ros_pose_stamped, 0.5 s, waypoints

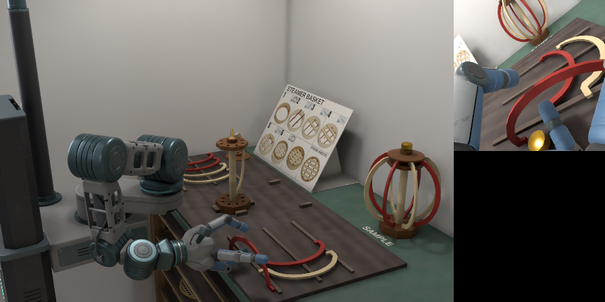R 311 -304 85, 100 -3 -9, -9 -11 -99, 41, tips 0 -29 158, 124 0 139, 0 30 158, -123 0 139. Base. Camera -287 -1317 753, 45 82 -35, 87 -49 -2
pose: {position: {x: 0.3109, y: -0.3040, z: 0.0849}, orientation: {x: -0.545, y: 0.499, z: -0.509, w: 0.442}}
gripper: {position: 0.0405}
thumb: {thumb_x: 0.0000, thumb_y: -0.0294, thumb_z: 0.1575}
index: {index_x: 0.1236, index_y: 0.0000, index_z: 0.1386}
middle: {middle_x: 0.0000, middle_y: 0.0301, middle_z: 0.1578}
ring: {ring_x: -0.1233, ring_y: 0.0000, ring_z: 0.1387}
base: {forward: 0.0000, left: 0.0000, turn_left: 0.000}

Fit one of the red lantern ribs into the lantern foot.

pose: {position: {x: 0.3093, y: -0.2979, z: 0.0928}, orientation: {x: -0.651, y: 0.632, z: -0.322, w: 0.272}}
gripper: {position: 0.0402}
thumb: {thumb_x: 0.0000, thumb_y: -0.0297, thumb_z: 0.1576}
index: {index_x: 0.1243, index_y: 0.0000, index_z: 0.1378}
middle: {middle_x: 0.0000, middle_y: 0.0291, middle_z: 0.1578}
ring: {ring_x: -0.1236, ring_y: 0.0000, ring_z: 0.1384}
